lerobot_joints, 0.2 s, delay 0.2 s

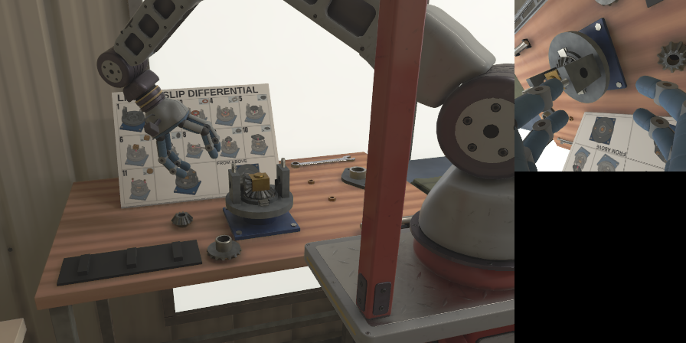R joints -44 52 76 -19 80 -17, 690 334 161, -10 -54 -84, 33 78 -54, 70, tips 18 -43 146, 18 43 147, -18 43 147, -18 -42 147. Torso joints 515. Base. Camera -237 421 496, 90 -21 -37, -24 -97 -2
{"j1.pos": -43.6, "j2.pos": 52.5, "j3.pos": 75.7, "j4.pos": -19.2, "j5.pos": 80.3, "j6.pos": -17.3, "grip.pos": 55, "thumb_x.pos": 18.3, "thumb_y.pos": -42.9, "thumb_z.pos": 146.3, "index_x.pos": 18.4, "index_y.pos": 42.7, "index_z.pos": 146.6, "middle_x.pos": -18.4, "middle_y.pos": 42.7, "middle_z.pos": 146.9, "ring_x.pos": -18.4, "ring_y.pos": -42.5, "ring_z.pos": 146.5, "t1.pos": 514.9, "forward.pos": 0.0, "left.pos": 0.0, "turn_left.pos": 0.0}

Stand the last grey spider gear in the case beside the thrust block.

{"j1.pos": -47.9, "j2.pos": 54.5, "j3.pos": 75.7, "j4.pos": -28.2, "j5.pos": 80.4, "j6.pos": -41.3, "grip.pos": 56, "thumb_x.pos": 18.3, "thumb_y.pos": -42.2, "thumb_z.pos": 146.3, "index_x.pos": 18.4, "index_y.pos": 43.0, "index_z.pos": 146.6, "middle_x.pos": -18.4, "middle_y.pos": 43.0, "middle_z.pos": 146.9, "ring_x.pos": -18.4, "ring_y.pos": -42.8, "ring_z.pos": 146.6, "t1.pos": 514.8, "forward.pos": 0.0, "left.pos": 0.0, "turn_left.pos": 0.0}
